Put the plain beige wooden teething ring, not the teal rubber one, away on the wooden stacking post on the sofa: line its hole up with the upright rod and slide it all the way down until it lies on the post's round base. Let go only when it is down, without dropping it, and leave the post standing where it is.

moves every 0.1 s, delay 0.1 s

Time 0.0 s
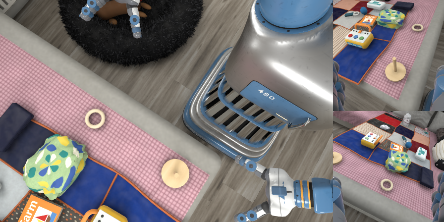C578 R461646341468539414406477524114t500428616i515570617m485570617e491549384 L546659231414551503507507600114t500572616i515429617m485429617e608556215

hold
R500503500 L500503500
R500510500e500510500 L500510500e500510500
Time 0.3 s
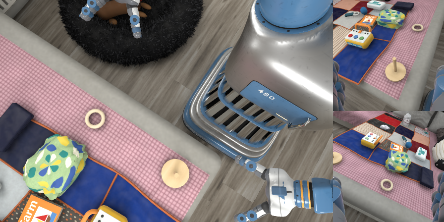C578 R461647341468539414406477524114t500428616i515570617m485570617e490549384 L546659231414551503507507600114t500572616i515429617m485429617e608557215

R500517500e501517500 L500517500e500517500
R500521500e500521500 L500521500e500521500
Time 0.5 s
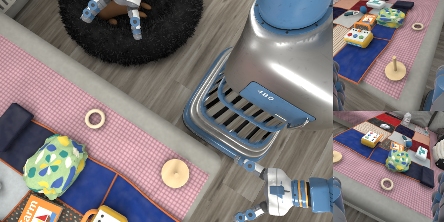C578 R461650341468539414406477524114t500428616i515570617m485570617e490551384 L546662231414551503507507600114t500572616i515429617m485429617e608558215

R500519500e500520500 L500519500e500520500
R500515500e501516499 L500515500e501516501
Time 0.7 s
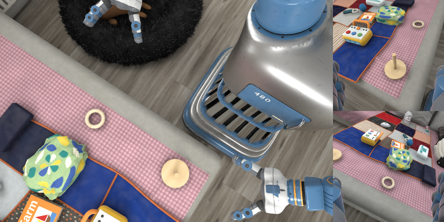C578 R461656341468539414406477524114t500428616i515570617m485570617e490558384 L546668231414551503507507600114t500572616i515429617m485429617e607566215

R500508501 L500508500
hold
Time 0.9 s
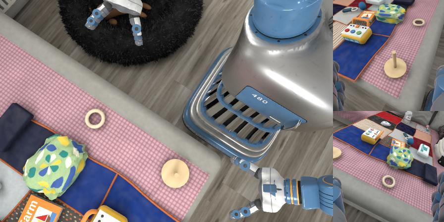C578 R461657341468539414406477524114t500428616i515570617m485570617e491559384 L546670231414551503507507600114t500572616i515429617m485429617e608567215

R500500500
hold
